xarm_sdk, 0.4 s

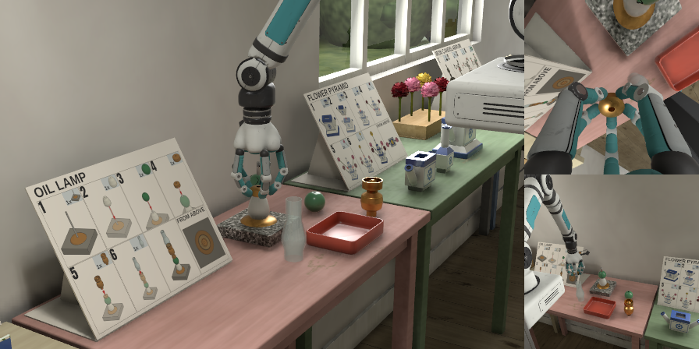R 594 133 168, 0 0 -100, -100 9 0, 34, tips 0 -24 146, 23 -8 147, 14 20 147, -15 21 147, -24 -8 146. Camera -245 1483 687, 50 -81 -29, -85 -52 -1
arm.set_servo_cartesian([593.6, 132.8, 167.7, 179.8, -0.3, -95.2])
arm.set_gripper_position(185)
arm.move_thumb(0.0, -24.3, 146.4)
arm.move_index(23.3, -7.6, 147.0)
arm.move_middle(14.4, 20.3, 146.8)
arm.move_ring(-15.4, 21.3, 146.7)
arm.move_little(-24.0, -8.0, 145.9)

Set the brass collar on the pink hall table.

arm.set_servo_cartesian([549.7, 202.5, 104.3, 179.9, 0.0, -88.3])
arm.set_gripper_position(101)
arm.move_thumb(0.0, -12.7, 140.8)
arm.move_index(4.7, -2.3, 136.7)
arm.move_middle(4.4, 4.9, 137.2)
arm.move_ring(-4.8, 5.8, 137.6)
arm.move_little(-8.4, -2.0, 137.2)
